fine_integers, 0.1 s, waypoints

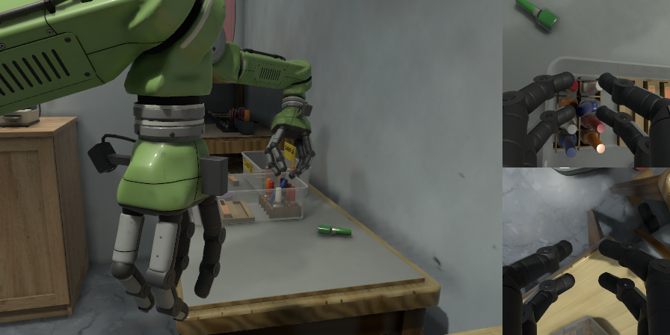R 389 -58 134, -1 0 -100, 17 99 0, 24, tips 18 -20 147, 18 20 147, -18 20 146, -18 -20 146. L 422 516 119, 2 -54 -84, -88 -41 24, 22, tips 18 19 147, 18 -19 147, -18 -18 147, -18 18 147. Base. Camera 533 -370 337, -21 95 -23, 97 22 1
38924,-5768,13423,-2645,-31250,5,2387,1842,-2011,14681,1842,1976,14651,-1842,1996,14633,-1842,-1996,14634,42244,51596,11922,22710,-13396,4189,2151,1841,1853,14653,1842,-1898,14682,-1842,-1827,14679,-1842,1828,14651,0,0,0

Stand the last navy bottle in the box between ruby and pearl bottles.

38864,-5824,13435,-2646,-31250,-1,2434,1842,-1981,14650,1842,1992,14704,-1842,1992,14704,-1842,-1992,14705,42432,51668,11492,22706,-13506,4352,2241,1841,2020,14655,1842,-1947,14716,-1842,-1841,14677,-1842,1848,14691,8,3,-1
